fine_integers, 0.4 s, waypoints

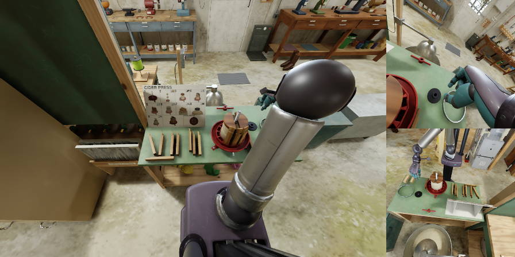R 542 -262 252, 4 3 -100, 98 -18 4, 8, tips 15 30 124, 15 64 126, 6 44 74, -10 40 66, -22 39 60. Base. Camera 15 150 772, 59 -2 -81, -3 -100 0
54173,-26233,25221,24058,20105,811,813,1469,3045,12414,1505,6357,12574,616,4358,7424,-1010,4026,6592,-2164,3881,5958,0,0,0

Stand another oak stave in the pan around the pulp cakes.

60157,-9823,19282,17459,26225,655,773,1481,2981,12414,1466,6334,12570,607,4352,7428,-1019,4017,6521,-2141,3877,5959,-6,18,-1
